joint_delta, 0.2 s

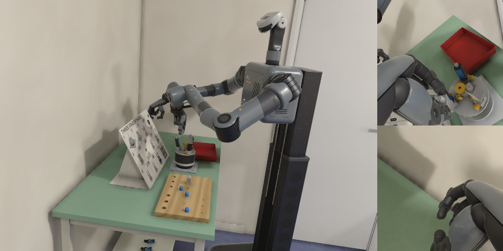R joints -6 68 -9 108 38 -56 47, 527 -479 169, -1 0 -100, 94 -33 -1, 7, tips 17 30 107, 25 63 109, 6 44 75, -13 40 67. L joints 53 25 -57 105 79 -75 -29, 429 -114 215, -1 6 -100, 31 95 5, 3, tips 16 -32 123, 25 -59 125, 6 -45 64, -14 -43 57. Torso joints 760. Base. Camera 692 1313 679, -20 -94 -29, -98 18 8

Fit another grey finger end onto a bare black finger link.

Rt500500500i500500500m500500500r500500500 L506461477487399541657497t503489497i499512495m500500500r500500500 B500500500
